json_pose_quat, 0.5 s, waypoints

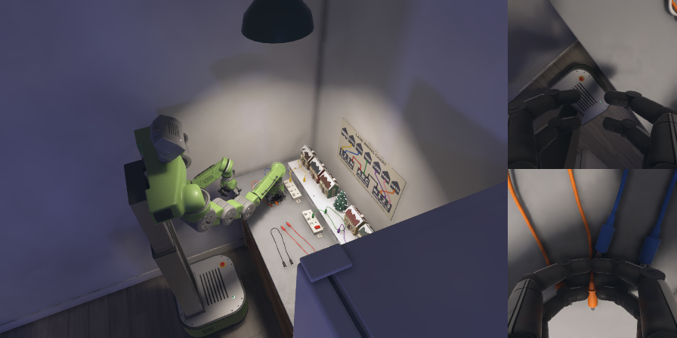R 540 84 -1, -11 -3 -99, 99 5 -12, 0, tips 19 -7 132, 18 5 131, -18 11 130, -18 -12 130. L 302 190 52, 0 0 -100, 77 -64 -1, 25, tips 18 20 131, 18 -21 131, -18 -21 131, -18 21 130. Base. Camera 78 -1061 1532, 21 67 -71, 93 -36 -7
{"right": {"position": [0.540, 0.084, -0.001], "rotation": [0.032, -0.686, -0.725, 0.049], "gripper": 0.000, "thumb": [0.019, -0.007, 0.132], "index": [0.018, 0.005, 0.131], "middle": [-0.018, 0.011, 0.130], "ring": [-0.018, -0.012, 0.130]}, "left": {"position": [0.302, 0.190, 0.052], "rotation": [0.003, -0.905, -0.426, 0.001], "gripper": 0.025, "thumb": [0.018, 0.020, 0.131], "index": [0.018, -0.021, 0.131], "middle": [-0.018, -0.021, 0.131], "ring": [-0.018, 0.021, 0.130]}, "base": [0.000, 0.000, 0.000]}

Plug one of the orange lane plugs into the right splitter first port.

{"right": {"position": [0.539, 0.084, 0.002], "rotation": [0.032, -0.681, -0.730, 0.051], "thumb": [0.018, 0.013, 0.114], "index": [0.018, -0.023, 0.105], "middle": [-0.018, -0.017, 0.108], "ring": [-0.018, 0.015, 0.108]}, "left": {"middle": [-0.018, -0.021, 0.130]}}
